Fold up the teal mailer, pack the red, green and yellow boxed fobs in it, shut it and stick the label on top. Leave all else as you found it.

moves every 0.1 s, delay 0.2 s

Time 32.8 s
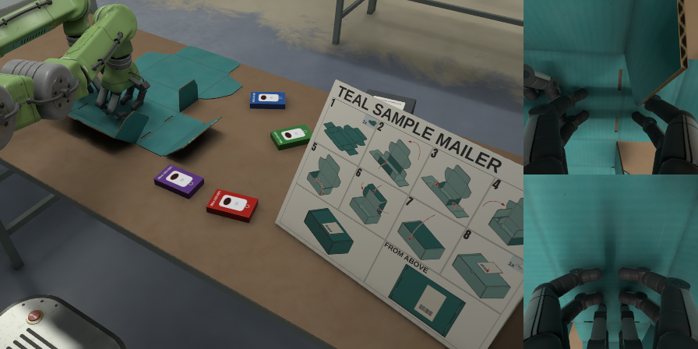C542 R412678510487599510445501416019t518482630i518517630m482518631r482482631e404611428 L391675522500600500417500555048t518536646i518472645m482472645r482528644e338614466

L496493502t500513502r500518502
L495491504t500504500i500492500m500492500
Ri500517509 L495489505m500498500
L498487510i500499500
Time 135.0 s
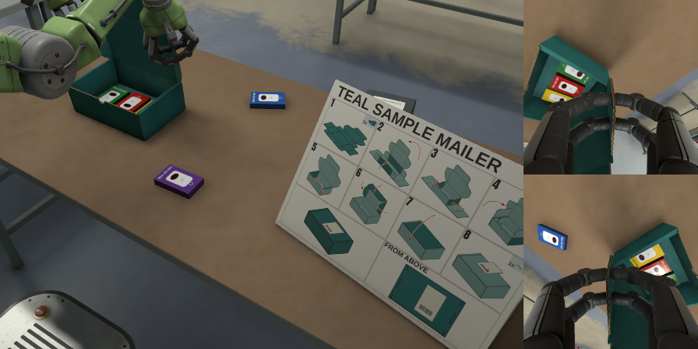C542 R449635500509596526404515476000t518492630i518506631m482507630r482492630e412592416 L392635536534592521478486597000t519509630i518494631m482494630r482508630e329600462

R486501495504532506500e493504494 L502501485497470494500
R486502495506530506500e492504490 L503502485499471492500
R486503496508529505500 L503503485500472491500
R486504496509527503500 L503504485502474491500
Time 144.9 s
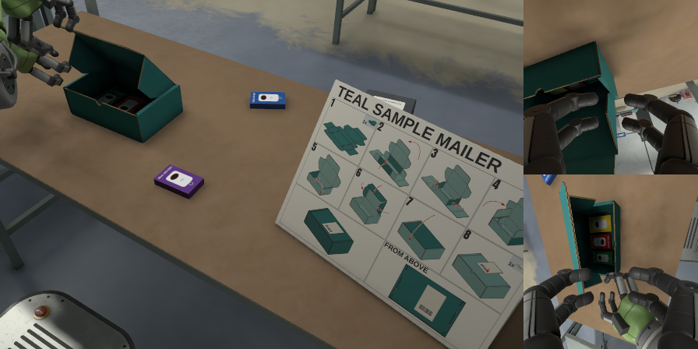C542 R392616488516595527449532420047t518468631i518531631m482532630r482468631e397588403 L378647510542573553440478577032t518524630i518476630m482476631r482524630e298600424

L488507504484525516500
L489508504484525516500
L491509504484525515500
L495509503487525508500
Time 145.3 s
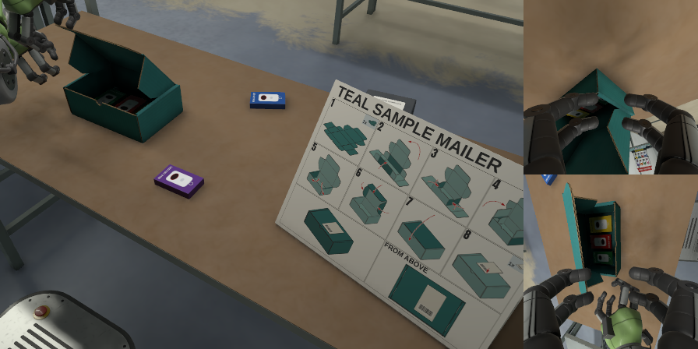C542 R392616488517595527450531420047t518468631i518531631m482532630r482468631e397588403 L373649511536591520476488596032t518524630i518476630m482476631r482524630e311601435

L499509501491526500500
L502511497494527491500
L504511494496527486500
L507511492496526484500
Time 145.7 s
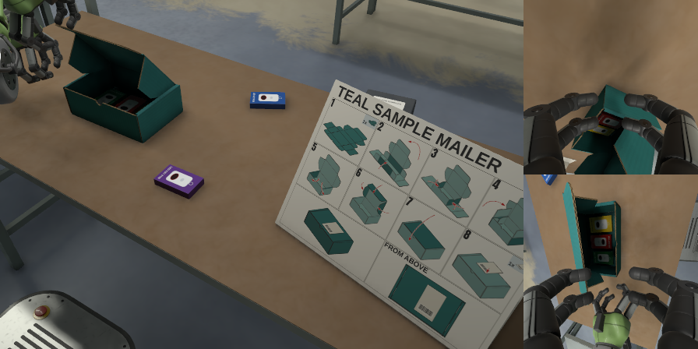C542 R393616488517595527450531420047t518468631i518531631m482532630r482468631e397588403 L371653511531595492516503599032t518524630i518476630m482476631r482524630e318600447

L509511492497524485500
L507508495498516490500
L503503498499507495500
hold
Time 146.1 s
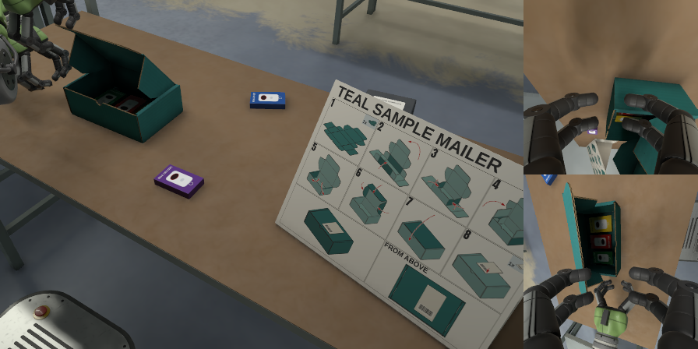C542 R392616488517595527450531420047t518468631i518531631m482532630r482468631e397588403 L375658508545585473551501586032t518524630i518476630m482476631r482524630e320602453

hold
hold
hold
L500500498
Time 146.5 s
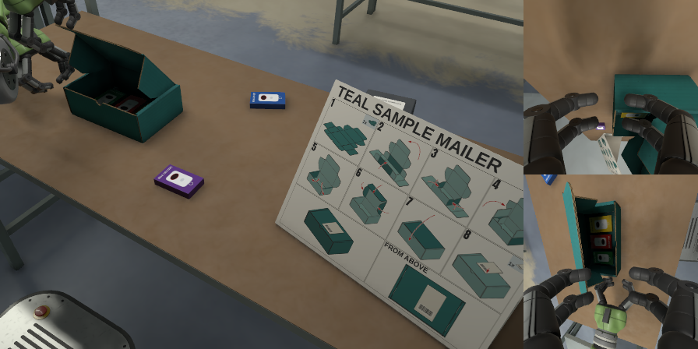C542 R392616488517595527449531420047t518468631i518531631m482532630r482468631e397588403 L375658507546584471553500585032t518524630i518476630m482476631r482524630e320602453

R501500499
hold
hold
hold
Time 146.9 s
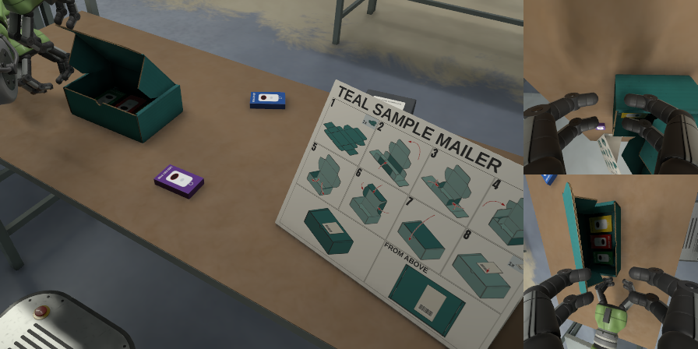C542 R393616488517595527450531420047t518468631i518531631m482532630r482468631e397588403 L375659507546584471553500585032t518524630i518476630m482476631r482524630e320602453

R497507494500499500500 L504504500500499500500
R496513490500498500500 L507508501500498500500
R498512493 L505509501
R501507500 L502507500501499500500
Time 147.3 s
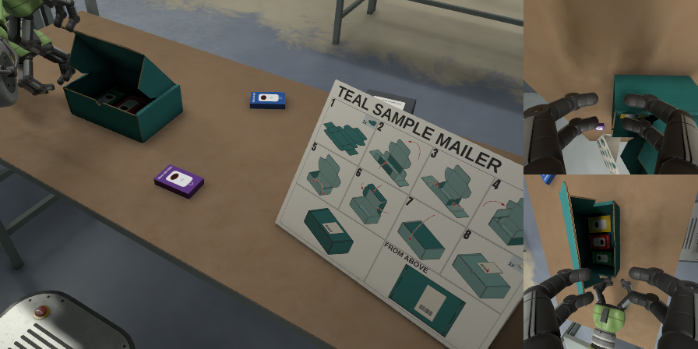C542 R392619486516595527451531419047t518468631i518531631m482532630r482468631e397590400 L377660508547584471552500585032t518524630i518476630m482476631r482524630e320602454

R503506504 L500506499r500501501
R504507506
R502510504 Lr500503503
R500512501502500499500 L498504498499500501500r500504504
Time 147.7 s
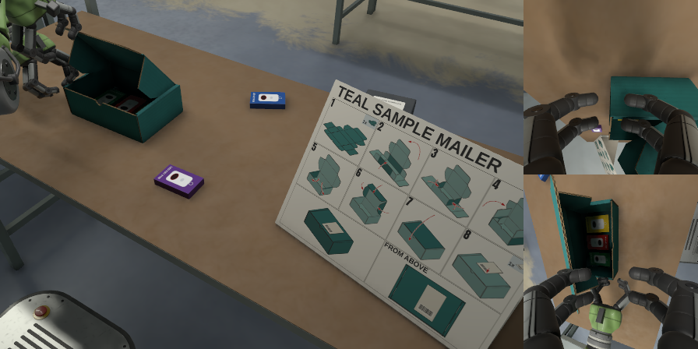C542 R393622487516595527451531419047t518468631i518531631m482532630r482468631e398591401 L378662508547584473551499586032t518524630i518476630m482476631r482522628e320603454

R498518496504500498500 Lr500504505
R497526493504499497500 Lr500505505
R498533495504500497500 Lr500505505
R500537499505500497500 Lr500505505
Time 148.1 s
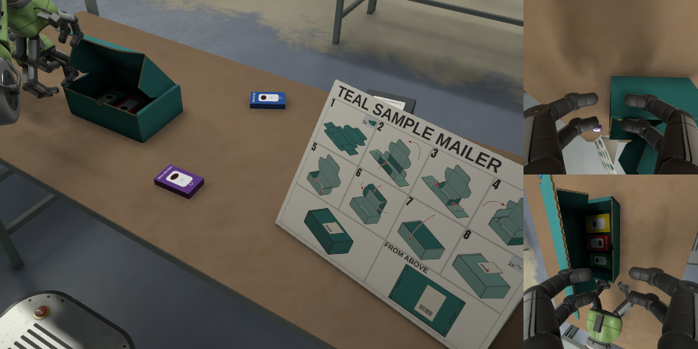C542 R392629486519593531452537420046t518469630i518531631m482532630r482468631e398596396 L377662508548584473551499586032t518524630i518476630m482476631r482523629e320603454

R504538506507500497500 Lr500505505
R507537511508499496500t500498501
R509534515507499496500t500497502
R511529518506500497500 Lr500506506
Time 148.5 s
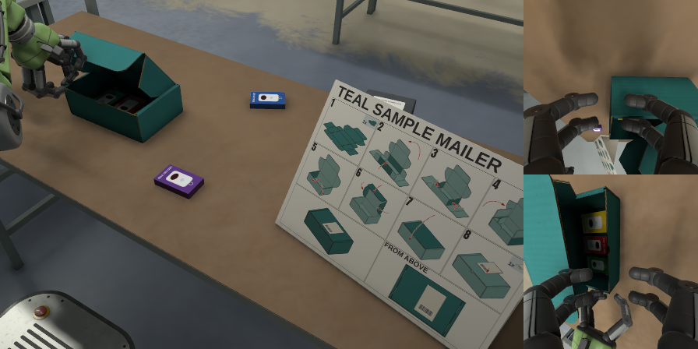C542 R393644488525588541455548425045t518470630i518531631m482532630r482468631e400602390 L377661508548584473551499586032t518524630i518476630m482476631r482522629e320603454

R512521520504500499500 Lr500507506
R510513517
R500498500 Lr500508506
R490483482498500501500t500499500 Lr500509506
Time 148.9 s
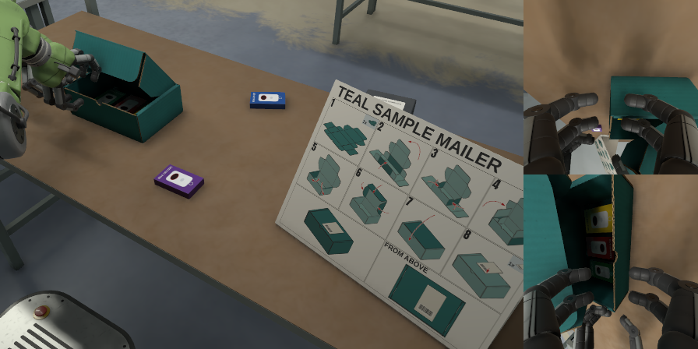C542 R398653495528585546456553428047t518468631i518531631m482532630r482468631e399604392 L377661508548584473551499586032t518524630i518476630m482476631r482522630e320603454

R486469476493500504500e502487493 Le500502500
R488460479490500506500 Lr500510506
R491461485490500505500 Lr500510506
R494465491493500504500t500501499 Lr500510506
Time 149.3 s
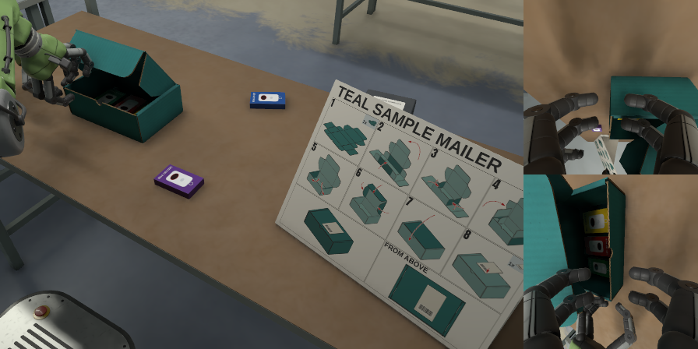C542 R393642487524589540454546424048t518467631i518531631m482532630r482468631e400600390 L377661508548584473551499586032t518524630i518476630m482476631r482522630e320603454

R499463500498500501500 Lr500511506
R505461509502500498500
R514472524505500497500 Lr500512507
R521486536506500496500
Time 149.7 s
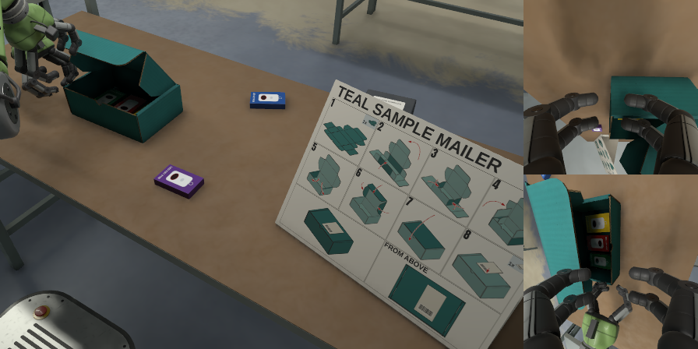C542 R392626486522590536453543422047t518468630i518531631m482532630r482468631e399595394 L377661508548584473551498586032t518524630i518476630m482476631r482522630e320603454

R525495542506500496500 Lr500512507
R524499540505500497500
R514508524504500498500 Lr500513507
R504515508
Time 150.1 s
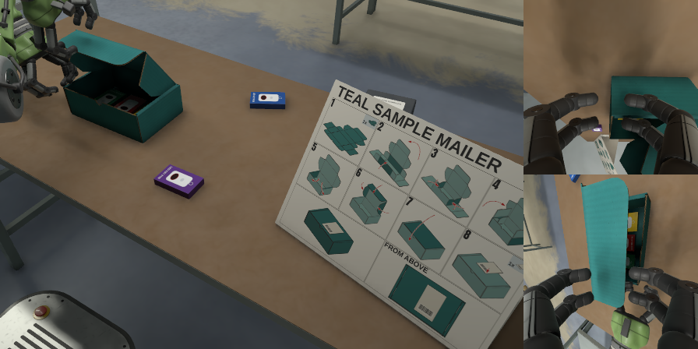C542 R402622503526586543456551426047t518468630i518531631m482532630r482468631e397596405 L377661508548584473551498586032t518524630i518476630m482476631r482523630e320603453

R501519501500500500500 Lr500514507
R502518502498500502500 Lr500515507
R503517505493500504500i500501500
R504515508490500506500
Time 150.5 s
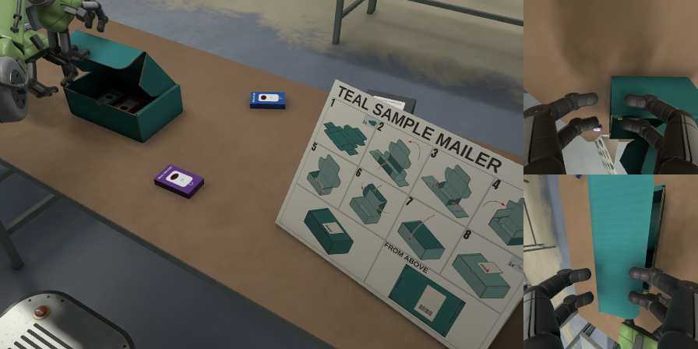C542 R403629505526586543456551426046t518468630i518531631m482532630r482468631e398597405 L377661508548584473551498586032t518524630i518476630m482476631r482523630e320603453

R505514508489500507500 Lr500514507
R504514506489500507500
R503520504489500506500t500498502 Lr500514507
R503524504489500506500t500497503r500496504
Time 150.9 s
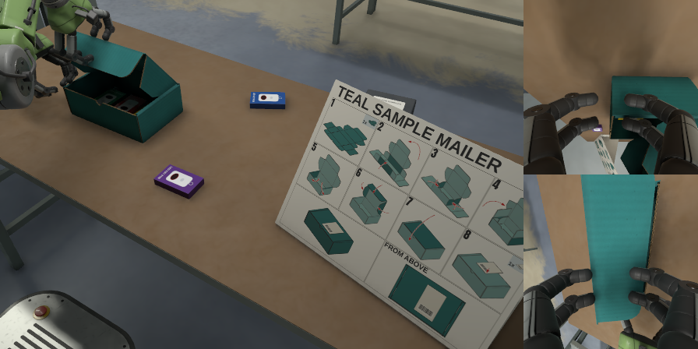C542 R404634507518594531452535420045t518470628i518532630m482532630r482472628e398595414 L377661508548583473551498586032t518524630i518476630m482476631r482527631e320603454

R504523503491500505500t500497504r500494505 Lr500507504
R504521503494500503500t500495504r500491506 Lr500503503
R500517501500500499500r500498500 Lr500501503
R498517496506500496500m500498501r500501499 Lr500501504
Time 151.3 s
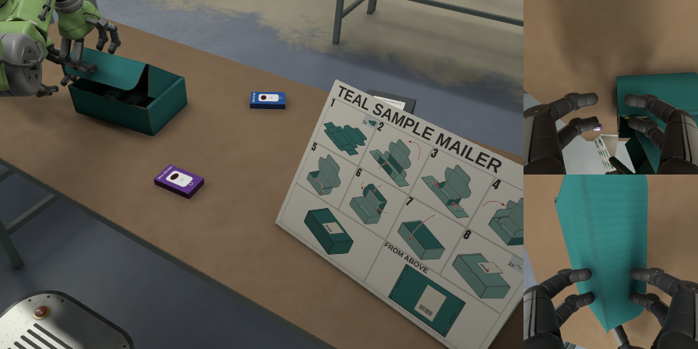C542 R405642508512597520450523416048t518467631i518532631m482533630r482468632e399594420 L377661508548583474551498586032t518524630i518476630m482476631r482531632e320603453

R497513495507500496500t500501500m500497500 Lr500500504
R498507496505500498500t500502500m500496500 Lr500500504
Lr500498503
R500502500m500496500 Lr500496502
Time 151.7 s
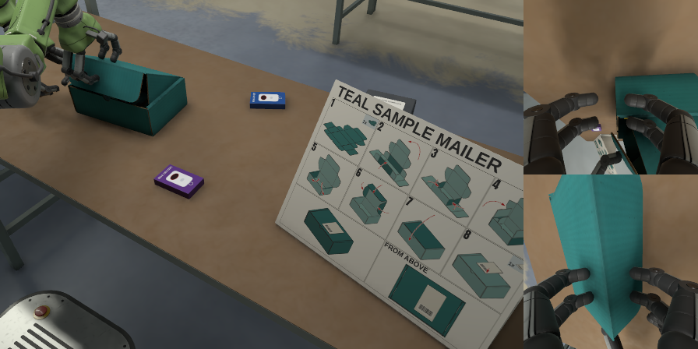C542 R404647506516595526452531418049t518466632i518532631m482534631r482468631e398598414 L377661509548583474551498586032t518524630i518476630m482476631r482531632e320603454

Ri500499500 Lr500495502
Rt500504500i500495499m500493499r500504499 Lr500494502
Ri500494499m500492498r500505499 Lr500494502
Lr500493501
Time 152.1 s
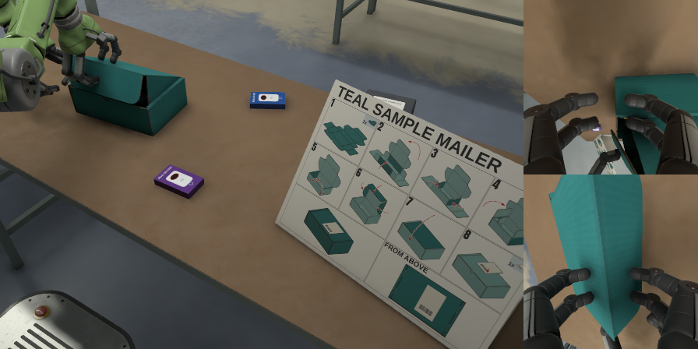C542 R404647507516595527452531418047t518467631i518530630m482533631r482469631e398598414 L378661509548583474551498586032t518524630i518476630m482476631r482529632e320603454

Ri500499499m500495498r500501499 Lr500493501
Rt500501500i500501500m500498499 Lr500495501
Rr500499500
R501500500502499499500t500503499i500499499m500496499r500502499 L500505495
